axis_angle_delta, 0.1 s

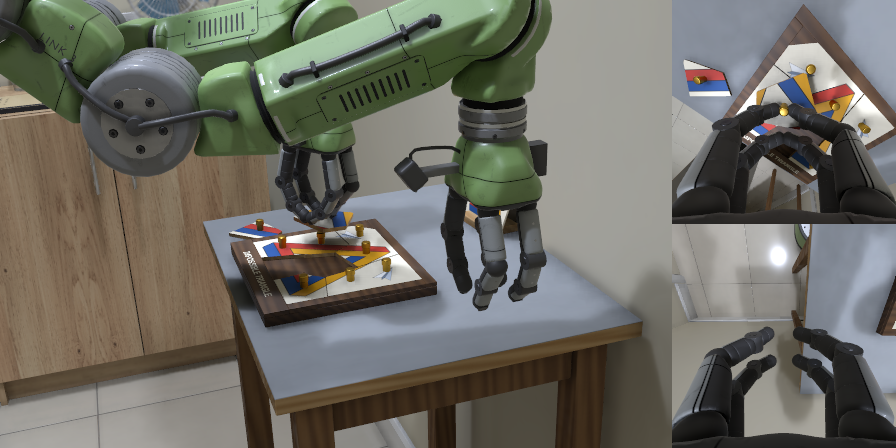R 492 -302 106, 0 0 -100, -2 100 0, 20, tips 19 -18 147, 18 18 146, -18 17 146, -18 -17 146. L 410 47 70, -7 5 -100, 64 -76 -8, 6, tips 18 11 146, 18 -11 146, -18 -6 143, -18 5 143. Base. Camera 171 -955 462, 24 90 -37, 96 -28 -6

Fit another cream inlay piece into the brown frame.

right gripper: 2.0; thumb: 0.0 0.0 0.0; index: 0.0 0.0 0.0; middle: 0.0 -0.1 -0.1; ring: 0.0 0.0 0.0
left position: -1.4 -2.8 0.1; rotation: -0.06 0.10 -0.99 25.2; gripper: 0.0; thumb: 0.0 -1.2 -0.5; index: 0.0 1.8 -0.8; middle: 0.0 1.1 -0.5; ring: 0.0 -1.1 -0.5
base: 0.0 0.0 0.0
